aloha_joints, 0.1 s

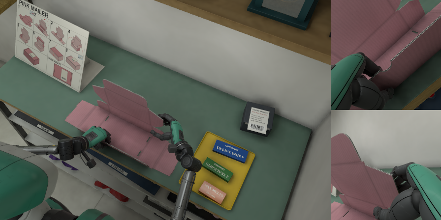R joints 18 29 -3 99 90 -51 1, 552 -154 137, 8 89 -46, 95 7 29, 39, tips 17 21 124, 21 78 123, 4 72 125, -12 71 122, -27 73 110. L joints 36 40 -62 124 1 -68 58, 452 31 19, 25 -7 -97, -93 27 -26, 0, tips 17 -39 122, 19 -52 125, 7 -50 125, -12 -47 121, -28 -49 109. Torso joints 239. Base. Camera 2 -426 1208, 50 21 -84, 40 -91 1
[0.630, 0.690, -1.088, 2.160, 0.024, -1.180, 1.014, 0.00, 0.017, -0.039, 0.122, 0.019, -0.052, 0.125, 0.007, -0.050, 0.125, -0.012, -0.047, 0.121, -0.028, -0.049, 0.109, 0.314, 0.510, -0.044, 1.725, 1.578, -0.888, 0.024, 0.41, 0.017, 0.021, 0.124, 0.021, 0.078, 0.123, 0.004, 0.072, 0.125, -0.012, 0.071, 0.122, -0.027, 0.073, 0.110, 0.239, 0.000, 0.000, 0.000]

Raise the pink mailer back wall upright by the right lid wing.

[0.678, 0.674, -1.096, 2.111, 0.139, -1.220, 0.982, 0.00, 0.019, -0.065, 0.110, 0.020, -0.034, 0.116, 0.005, -0.039, 0.119, -0.012, -0.044, 0.120, -0.028, -0.049, 0.109, 0.399, 0.554, -0.056, 1.662, 1.576, -0.949, 0.151, 0.42, 0.016, 0.020, 0.124, 0.021, 0.075, 0.125, 0.004, 0.074, 0.126, -0.012, 0.075, 0.122, -0.027, 0.077, 0.110, 0.239, 0.000, 0.000, 0.000]
